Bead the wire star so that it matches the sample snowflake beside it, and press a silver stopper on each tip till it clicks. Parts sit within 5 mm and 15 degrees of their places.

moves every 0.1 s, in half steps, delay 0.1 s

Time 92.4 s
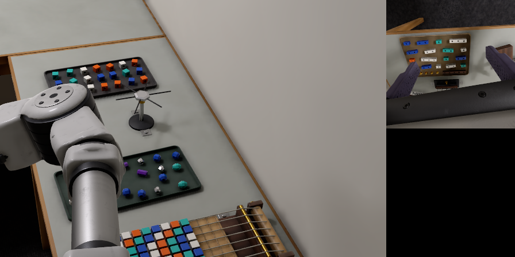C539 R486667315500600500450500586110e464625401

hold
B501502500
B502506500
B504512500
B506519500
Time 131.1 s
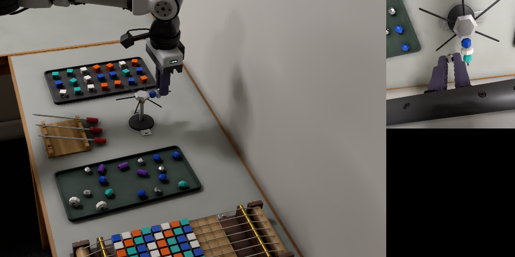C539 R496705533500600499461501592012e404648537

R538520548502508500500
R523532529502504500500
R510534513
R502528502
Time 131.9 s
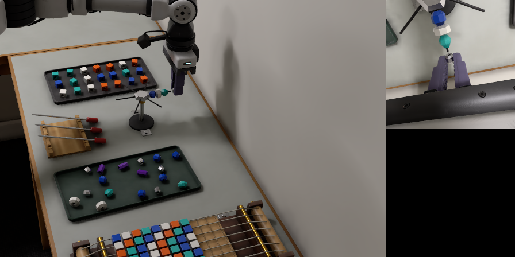C539 R503713543500600500466500594012e414652532

hold
hold
hold
hold
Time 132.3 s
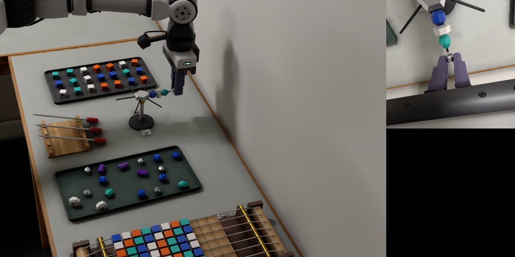C539 R503713543500600500466500594012e414652532

hold
hold
hold
hold
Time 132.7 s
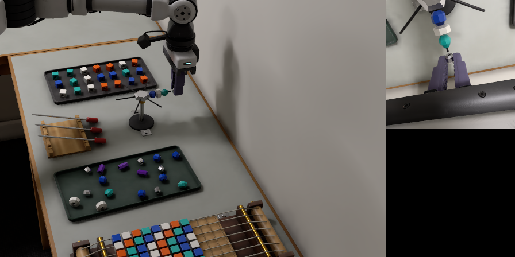C539 R503713543500600500466500594012e414652532

hold
hold
hold
hold
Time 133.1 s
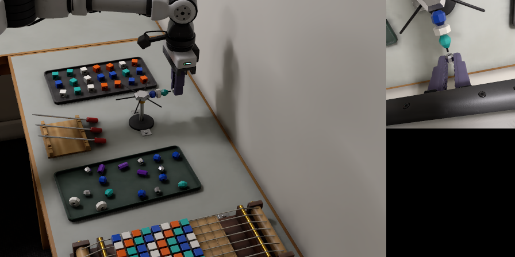C539 R503713543500600500466500594012e414652532

hold
hold
hold
hold
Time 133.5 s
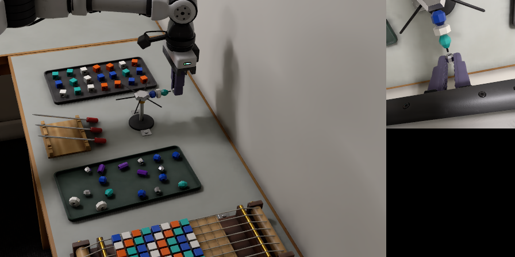C539 R503713543500600500466500594012e414652532

R498498498
R495498497502498500500
R491498495
R487498494
